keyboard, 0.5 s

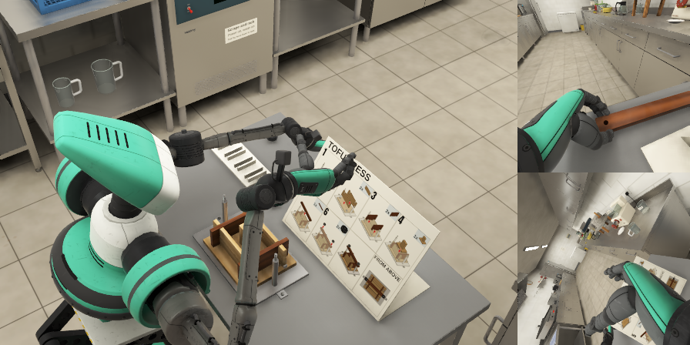R 148 889 967, 24 4 97, 93 26 -24, 96, tips 15 -12 123, 21 106 124, 4 106 125, -13 107 122, -28 104 102. L 259 1389 1393, 30 84 -46, -83 -1 -55, 27, tips 15 -25 124, 24 -67 126, 6 -67 125, -10 -40 61, -21 -39 55. Base. Camera 1409, 0 70 71, 100 -1 0

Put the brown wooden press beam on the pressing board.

L> a52 r1 w67 x15 thumb 0 -1 0 ring 0 -1 -3 little -1 -1 -2
